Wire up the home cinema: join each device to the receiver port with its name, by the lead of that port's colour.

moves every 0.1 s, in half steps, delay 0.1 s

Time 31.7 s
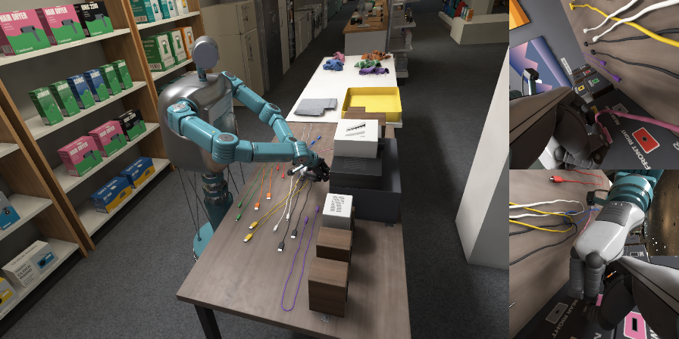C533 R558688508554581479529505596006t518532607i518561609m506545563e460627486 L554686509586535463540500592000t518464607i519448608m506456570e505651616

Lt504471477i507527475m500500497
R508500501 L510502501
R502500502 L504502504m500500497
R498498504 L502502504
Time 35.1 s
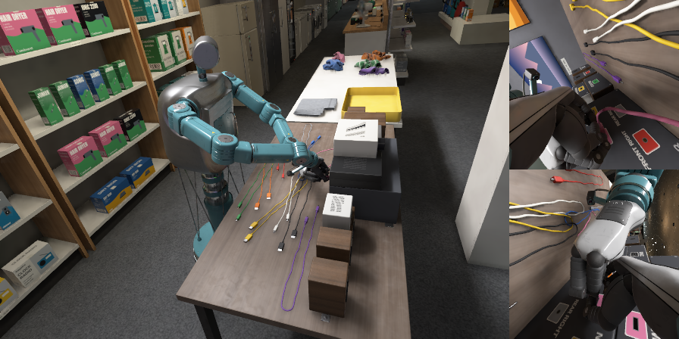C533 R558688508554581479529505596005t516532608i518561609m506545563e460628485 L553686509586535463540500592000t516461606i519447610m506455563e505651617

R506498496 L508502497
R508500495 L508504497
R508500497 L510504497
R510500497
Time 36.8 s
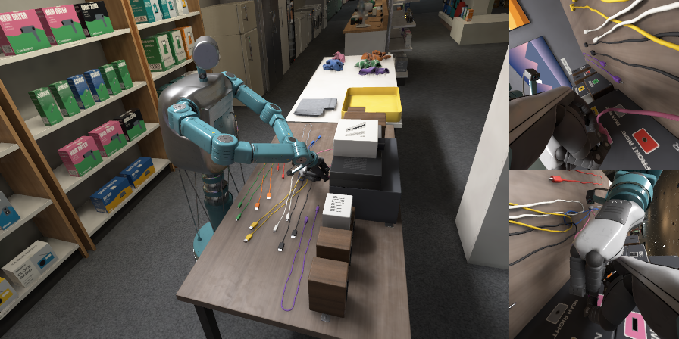C533 R558688508554581479530505595005t515533607i519562609m506545563e460628485 L553686510586535463540500592000t516459605i520451607m507455563e506651618

L510502505
R509500507
R508500505 L510500505
R508498505 L510500503
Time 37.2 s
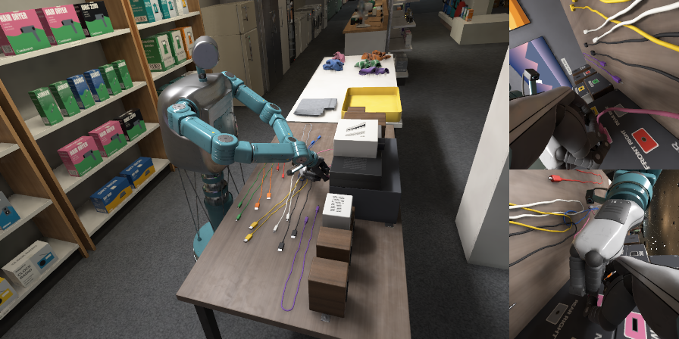C533 R558688508554581479530505595005t515533607i519562609m506545563e460628486 L553686510586535463540500592000t516458605i520451607m507455563e506651618

R510500503
L510504501
R510502503
R510502505 L512504503
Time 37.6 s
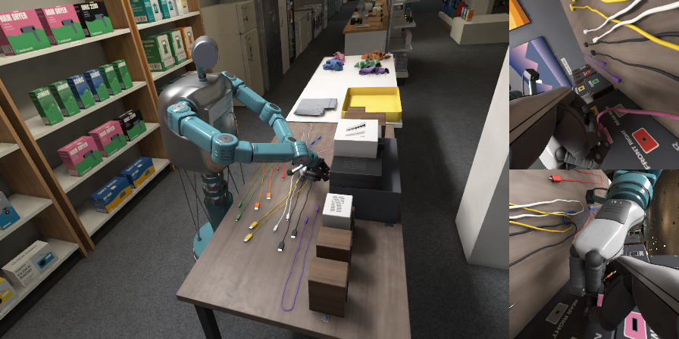C533 R558688508554581479530505595005t515533607i519562609m506545563e460628486 L553686510586535463540500592000t516458605i520451607m507455563e506651617

R512502505 L514502503
R514500505
R516500503 L516502503
Rt506527479i506472477 L518502503
R516500503
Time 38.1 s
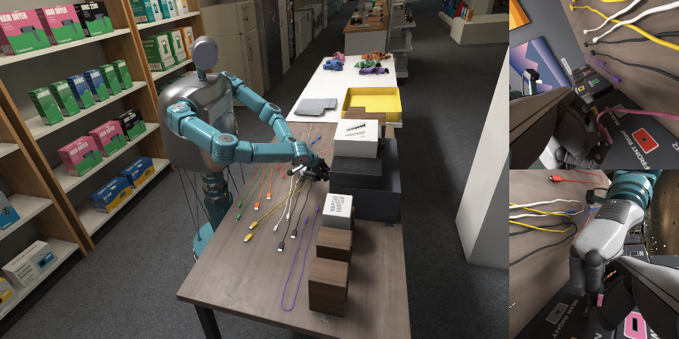C533 R558688508554582479530505595005t515533607i519562609m506545563e460628486 L553686510586535463540500592000t516458605i520451607m507455563e505651617

hold
hold
hold
hold
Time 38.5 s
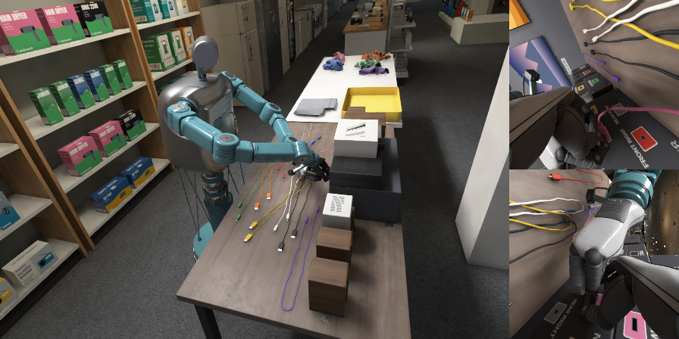C533 R559688508554581479529506595006t519532607i518561609m506545563e461628487 L554686510586535463540500592000t516458605i520451607m507455563e506651617

Lt503488493i502511492
Lm500500502
Lt504485491i503513490m500500503
R512500501 L516502499t505479485i505518484m500500501
R512500501 L518502499t505481486i505517485m500500497
R512502501 L520504498t504485489i504513489m500500497
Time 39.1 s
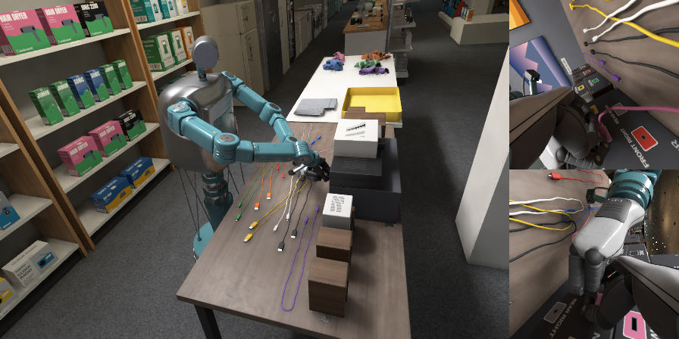C533 R560687508554581479529506595006t520532607i518561609m506545563e461628487 L554686510586535463540500592000t516459604i520451607m507455565e506650617

Rt499528480i506473479 Lt504482486i505519483m500499497
Lt506476480i507523477m500499499
Li507524477
Lm500500501
R510502501 L508504505t505480486i505519483m500500502
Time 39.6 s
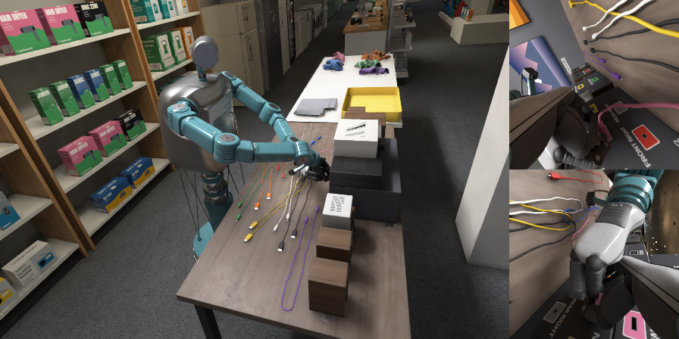C533 R560687508554581479530505595006t521532607i518561609m506545563e461628487 L555686509586535463540500592000t516458605i520451607m507454561e505650615

R506502502 L506504505t502498499i501500497m500503504
Re504494502 L506506505t499520504i497477502m500501508
R506502503 Lt499526505i496471503m500501510
Lt499526505i496475503m500500509
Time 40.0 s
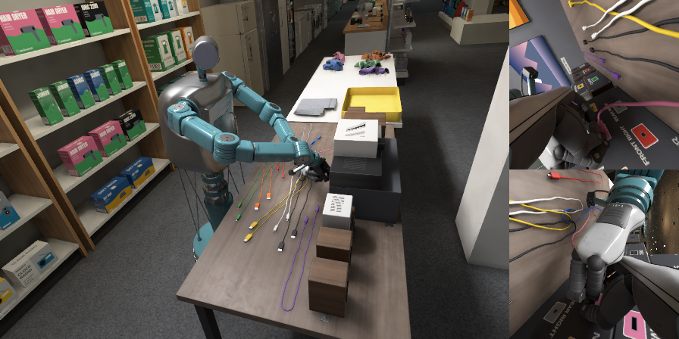C533 R560687508554581479530505595006t521532607i518561609m506545563e461628487 L555686509586535463540500592002t515465606i519439608m507456567e506650616

Lt500522503
L499496508t498517500
Rt498528479i506472478 L479484510t498513498
L465478513500500500500
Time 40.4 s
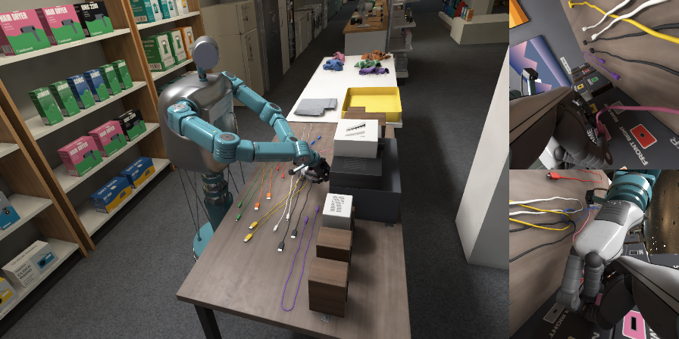C533 R560687508554582479530505595006t520532607i518561608m506545563e461627487 L554686510586535463539500592036t516490609i516421610m507457574e506651617

L459478515t500501499
L460478521t501494500
L466478527t501493500e521498534
L479482536t501494500
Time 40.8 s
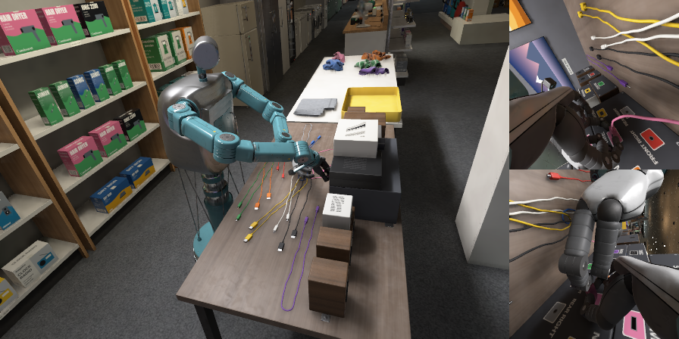C533 R560687508554581479530505595006t520532607i518561608m506545563e461627487 L546680514586535463539500592037t515491609i516421610m507457574e509652624

L490484545t500497500
L498488548
L504492544
L505494532
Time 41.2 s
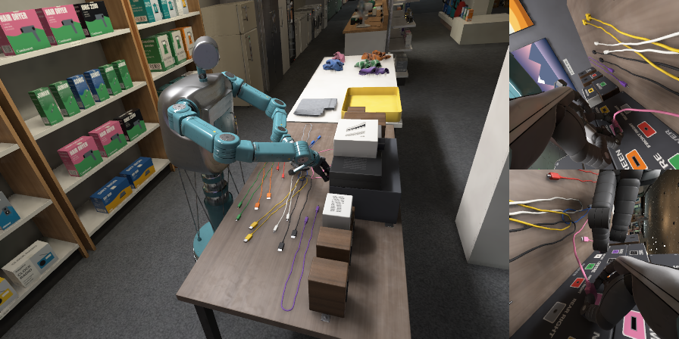C533 R560687508554581479530505595006t520532607i518561608m506545563e461627487 L543677523586535463539500592033t515486609i516421610m507457574e513651633

hold
hold
Rt497527479
hold
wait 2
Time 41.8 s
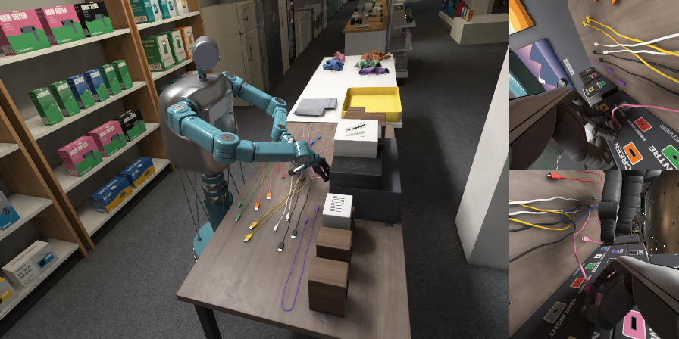C533 R560687508554581479530505595006t520532607i518561608m506545563e461627487 L543676526586535463539500592033t515486609i516421610m507457574e515651637

R506500503 L503508482t501496498i501503498
R506498503 L503514462t501495498i501505498
R506498503 L504518448t501495498
L508522447t500496499i500504499
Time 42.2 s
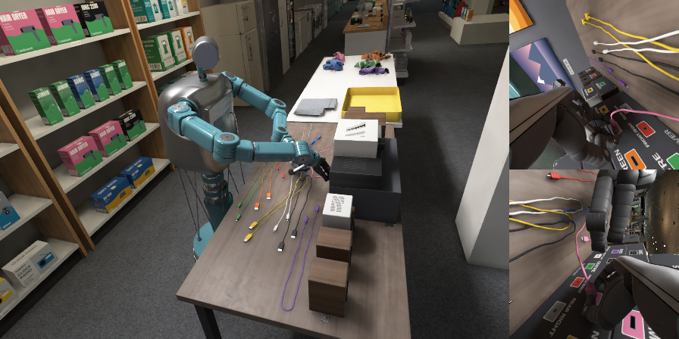C533 R560687508554581479530505595006t518532607i518561609m506545563e461627486 L544678521586535463539500592027t516483607i517424608m507457574e513652633

L520526456t500496500i500505500
L529528467i500505500
L532526479t501497500i501505500
L529522488i501505500
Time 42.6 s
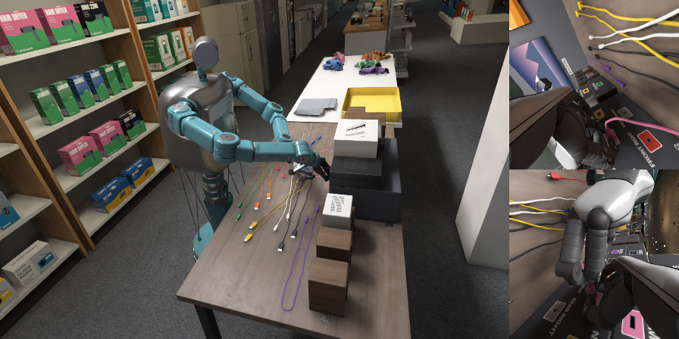C533 R560687508554581479530505595006t518532607i519561609m506545563e461627486 L548684512586535464539500592020t516478607i517430608m507457574e508652622

L523518492i501505500
L518512495t500497500i500505500
L510506497t500496500i500505500
Lt500496500i500505500
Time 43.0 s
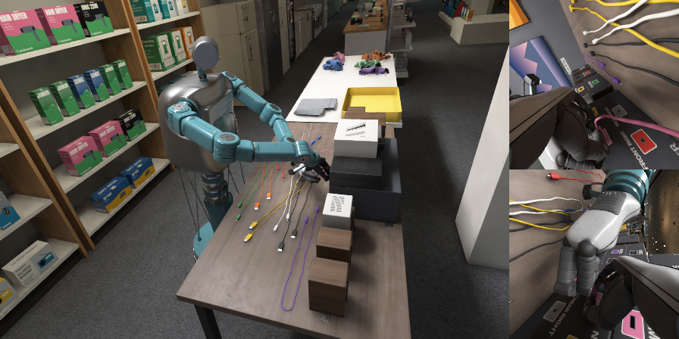C533 R560687508554581479530505595006t518532607i519561609m506545563e461627486 L552687510586535463539500592014t517475607i518436608m507457574e506652618

Lt501496500i501505500
Lt501496500i501505500
R508500505 L504502500t501496500i501505500
L506500500t500496500i500505500
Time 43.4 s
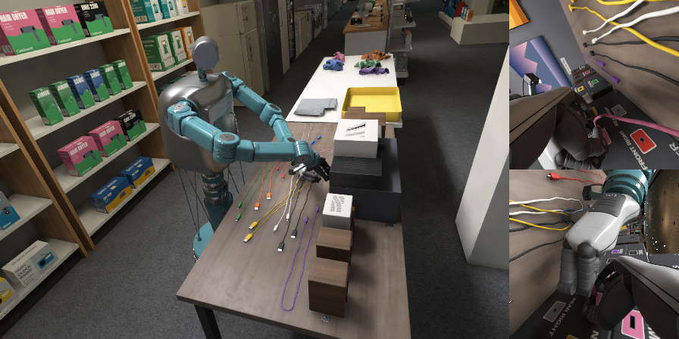C533 R560687508554581479530505595006t518532607i519561609m506545563e461627486 L553687510586535463539500592006t518470607i519442608m507457574e506652618

R510500503 L508498497t500496500i500505500
L508500497t500496500i501505500
R512500503 Lt500496500
L506500500t500496499
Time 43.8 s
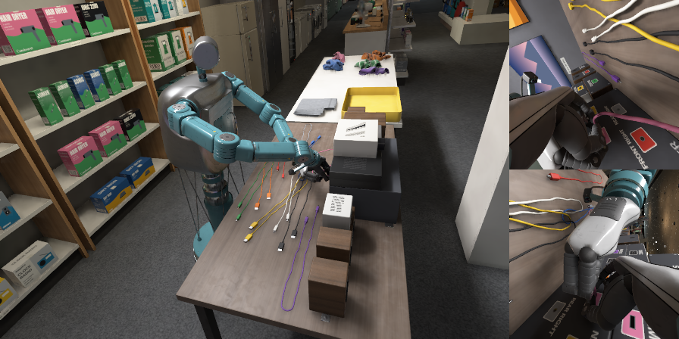C533 R560687508554582479529505595006t518532607i519561609m506545563e461627487 L554687510586535463539500592000t518466607i519448608m507457574e505651617

R514500503 L510500499t500498499
R516502501 L510500497t501490494i502511493m500500498
Rt504528479i506473479 L512500497t503479486i504520484m500500497
Lt504472478i506526476m500500497
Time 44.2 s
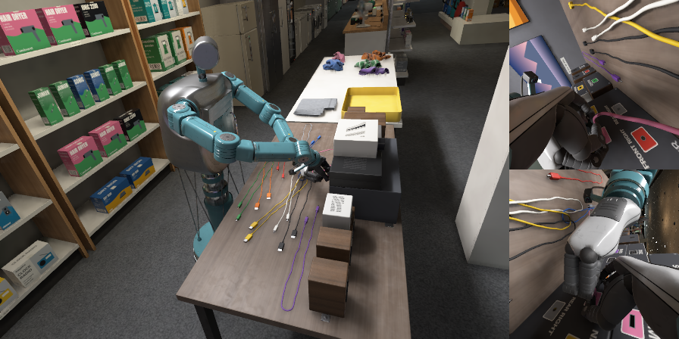C533 R560687508554582479529505595006t518532607i519561609m506545563e462628487 L554687509586535463539500592000t518465607i519448608m507457573e505651616

R514502503 L510502499m500500497
Lt504471478m500500497
Lm500500497
Li507526475m500500497
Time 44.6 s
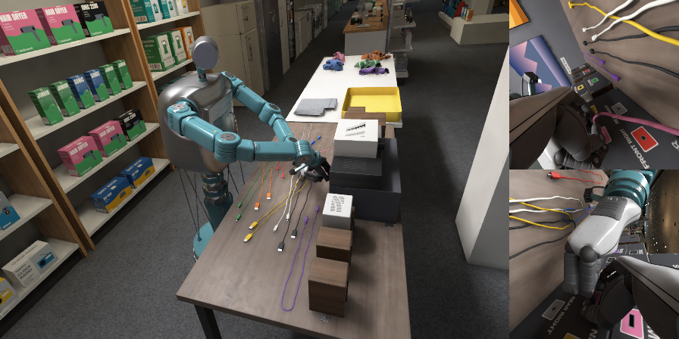C533 R560687508554581479529506596006t519532607i518561608m506545563e462628488 L554686509586535463539500592000t518464607i519448609m507456570e505651616

hold
R508502503 L508502499t504471477m500500497
R502502506 L506502500
R499502508 L504502502m500500497
R497502508 L502502502
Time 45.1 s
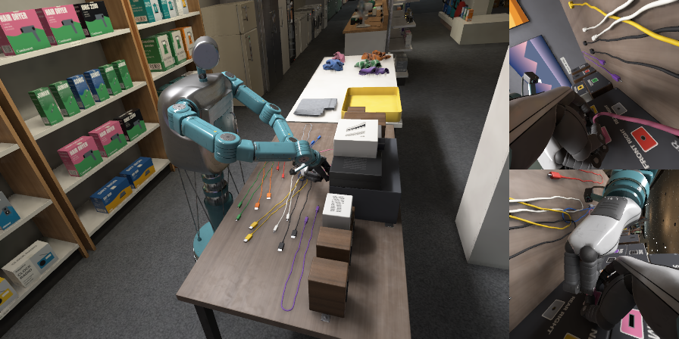C533 R560687508554581479529506596006t519532608i518561608m506545563e462627487 L554687509586535463539500592000t518464607i519448609m507456566e505651616

R497502508
R497502508 Li507527474m500499498
hold
hold
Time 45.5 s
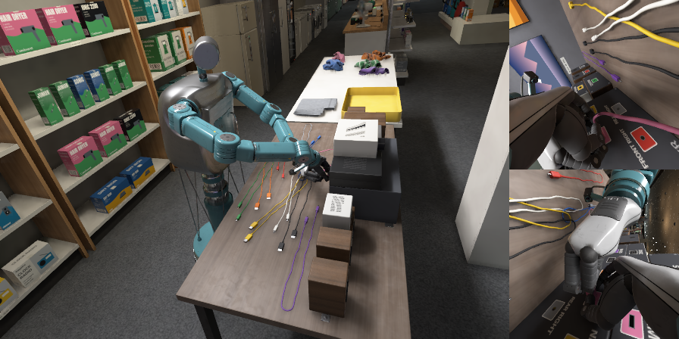C533 R560687508554581478529506595006t519532608i518561609m506545563e461627487 L554687510586535463539500592000t518464607i519448609m507456563e506651617

Rt500516491i503484491 L502500500t504473479i506524477m500500501
R495500508t500500499i500499500 L500500502t502484490i503512489m500501505
Rt500499500i499501500 Lt501499497i500495497m499501509
Rt500498500i498502500 Lt500506500i499489499m499500508
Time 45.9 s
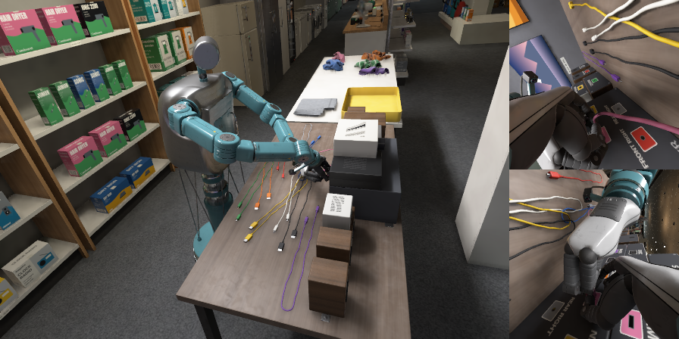C533 R560687508554581479530505595007t519531608i519561609m506545563e461627486 L554687510586535463539500592000t518464607i519447609m507456566e506651617

Rt500498499i499503499 L498498500t500508502i499488500m500500506
R496500504t500498499i499503499 L496496498t499507501
R491492507t499493499i499508499m500499504 L492488503t499502500i499497501m500500502
R483480507t498493500i499506500m500499507 L485478507
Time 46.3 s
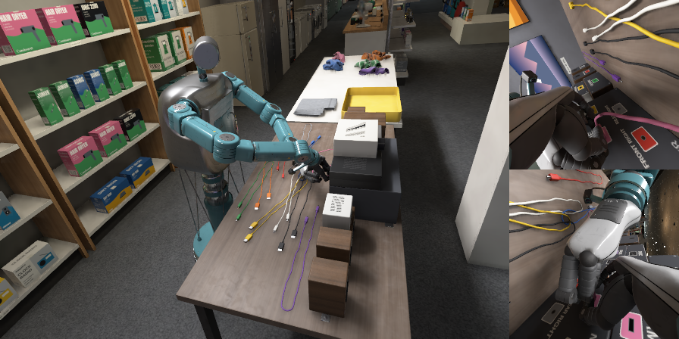C533 R559686509554581479529505596012t519528608i517564608m506545563e461627486 L554686510586535463539500592010t518471607i518435608m507457573e506651617

R473466508t498496499m500499508 L475466512i500501500
R469460509t499500499i500501500m500500506e476462474 L471460518t500499500
R478474506t500502499m500500504 L490470545e534488553
R492490503m500500503 L512482575
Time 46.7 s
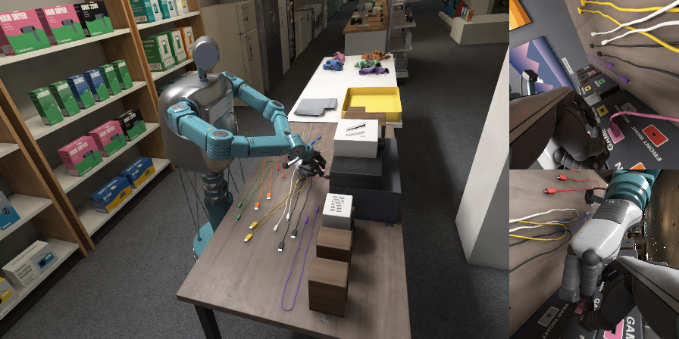C533 R554679511554581479529506595019t517523607i517570608m506543572e457621481 L548679513586535463539500592009t517470607i518436608m506456574e510650622

L524490600500498502500
L523492610502494506500
L517494615505486510500
L514494617505478516500
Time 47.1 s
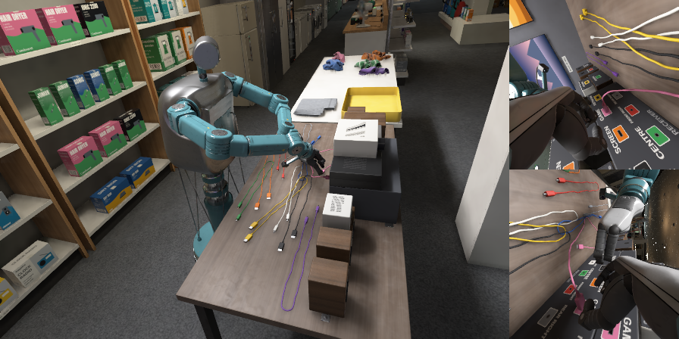C533 R553679511554581479529506595018t517524607i517570608m506543574e456620481 L552676535586538467536500593008t517469607i518436608m506456574e517648642

L508498618506472522500e511486587
L504500618506470524500
L502500618506466526500
L500500618504464530500
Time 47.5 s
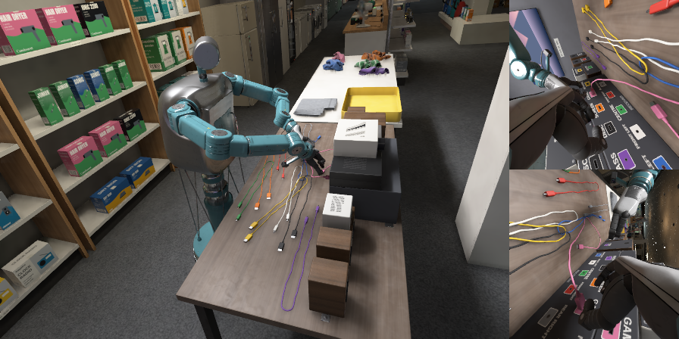C533 R553679511554581479529506595018t517524607i517570608m506543574e456620481 L553676561584552485517501599008t517469607i518436608m506456574e519646661

L500502618503462532500
L500502618501460532500e486480573
L500502618499460532500e484476576
L500500618497460532500e478476578
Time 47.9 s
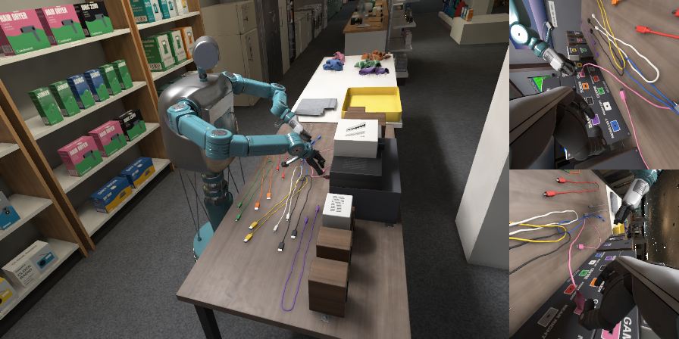C533 R553679511554581479529506595018t517524607i517570608m506543574e456620481 L552677587572570507490501599008t517469607i518436608m506456574e517643677

L500502618493458533500e470474581
L500502618490460531500
L500502618490462529500
L500502618490464527500
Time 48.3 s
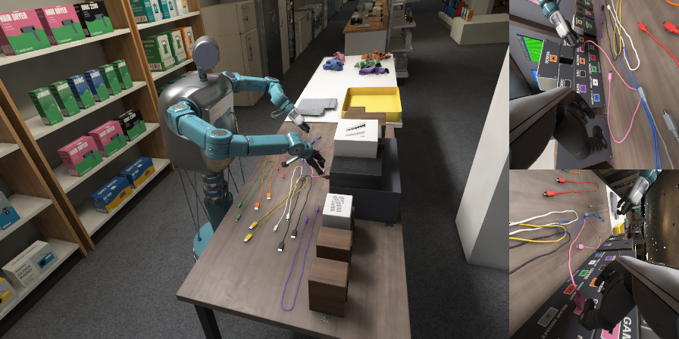C533 R553679511554581479529506595018t517524607i517570608m506543574e456620481 L550678613550584520462501592008t517469607i518436608m506456574e510637695

L500500618488466525500
L498500619488468523500
L497500615488472519500
L499502604489478515500
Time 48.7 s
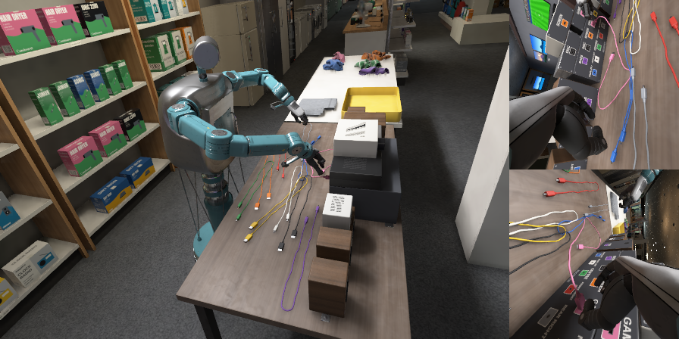C533 R553679511554581479529505595018t517524607i517570608m506543574e456620481 L549678638529593521440500580008t517469607i518436608m506456574e497627713

L499500582493484509500
L499500560497490506500
L499502532498494504500
hold
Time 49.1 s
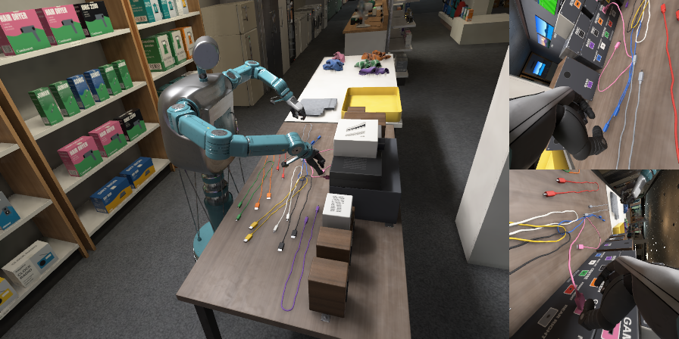C533 R553679511554581479529506595018t517524607i517570608m506543574e456620481 L548678654520596519432500573008t517469607i518436608m506456574e484616722

hold
hold
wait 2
L498498498
hold
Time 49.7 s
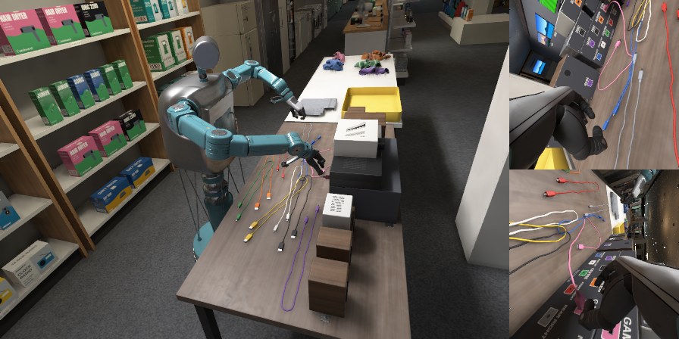C533 R553679511554581479529506595018t517524607i517570608m506543574e456620481 L548679655520596519432500573008t517469607i518436608m506456574e483616723

hold
hold
Re500510500
Re496526500
R500500500e492538501
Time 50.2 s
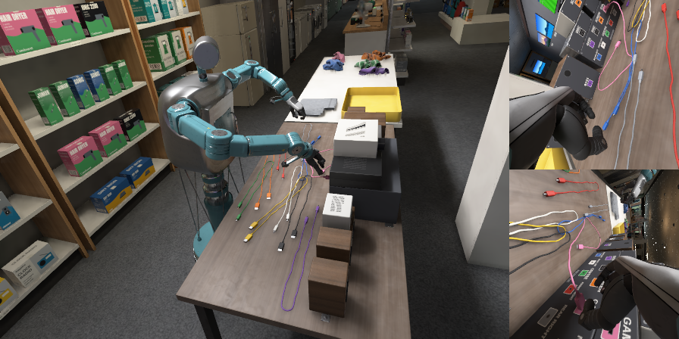C533 R553679511554581479529506596018t517524607i517570608m506543574e456621481 L547678654520596519432500573008t517469607i518436608m506456574e483615723

Re494542502
Re494540504
Re495542508
Re495544510
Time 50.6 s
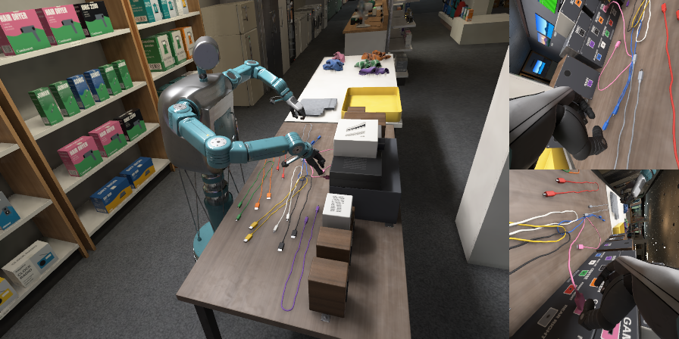C533 R553679511554581479529506595018t517524607i517570608m506543574e454629481 L547679654520596519432500573008t517469607i518436608m506456574e483616723

Re497544512
Re499544516
Re500544520
hold
